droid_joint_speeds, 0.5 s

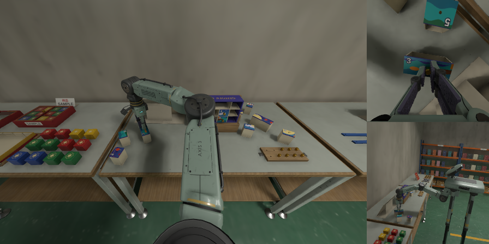R joints 1 106 -96 72 107 -89 113, 728 356 94, 1 1 -100, 68 73 1, 11. Torso joints 618. Base. Head 11 39. Camera 238 16 559, 76 15 -63, 20 -98 0

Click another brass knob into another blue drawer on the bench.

[-0.01, 0.06, 0.00, -0.02, 0.05, -0.03, -0.01, 0.83, 0.002, 0.000, 0.000, 0.000, 0.00, 0.00]
